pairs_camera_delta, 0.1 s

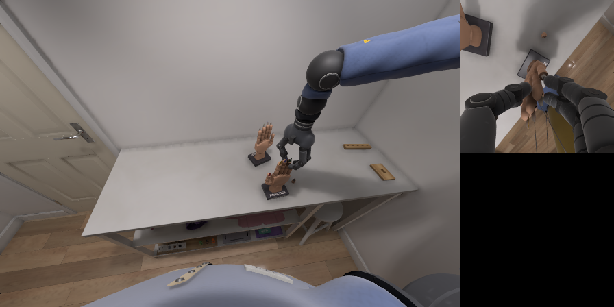R 252 30 652, 2 70 71, 64 54 -55, 19, tips 0 -21 176, 15 20 178, -15 21 178. Base. Camera 1608, 0 -67 -75

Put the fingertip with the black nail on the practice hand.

position x=+0 y=+0 z=+0 grip=+4 thumb thumb_x=+0 thumb_y=-2 thumb_z=+0 index index_x=+0 index_y=+2 index_z=+0 middle middle_x=+0 middle_y=+1 middle_z=+0 | base forward=+0 left=+0 turn_left=+0.0
